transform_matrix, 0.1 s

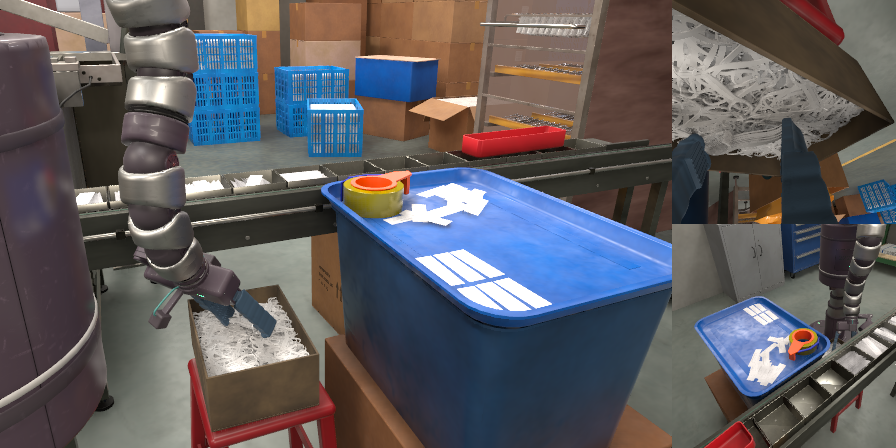R 520 25 503, 59 2 -81, 3 100 5, 80. Camera -233 -494 1056, 86 34 -37, 37 -93 1
matrix: -0.808 0.028 0.588 0.520 0.051 0.998 0.022 0.025 -0.587 0.048 -0.808 0.503; gripper: 0.080

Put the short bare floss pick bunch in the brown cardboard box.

matrix: -0.808 0.028 0.588 0.520 0.051 0.998 0.022 0.025 -0.586 0.048 -0.809 0.501; gripper: 0.076
